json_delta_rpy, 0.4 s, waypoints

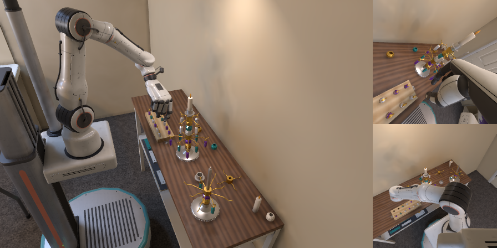R 445 96 174, -18 -8 -98, 45 -90 -1, 8, tips 29 47 178, 30 97 178, 8 57 91, -14 54 84, -30 54 77. Base. Camera 170 -952 945, 30 74 -60, 93 -35 3

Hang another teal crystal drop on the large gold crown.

{"arm": {"position": {"x": 45.9, "y": 147.1, "z": -63.7}, "rotation": {"roll": -3.5, "pitch": 0.9, "yaw": 3.3}, "thumb": {"thumb_x": 0.3, "thumb_y": 0.2, "thumb_z": -0.5}, "index": {"index_x": -0.1, "index_y": 0.2, "index_z": -0.3}, "middle": {"middle_x": -0.7, "middle_y": -0.3, "middle_z": 0.3}, "ring": {"ring_x": -0.3, "ring_y": 0.0, "ring_z": -0.7}, "little": {"little_x": 0.7, "little_y": 0.3, "little_z": 0.7}}, "base": {"forward": -0.1, "left": 0.1, "turn_left": 0.0}}
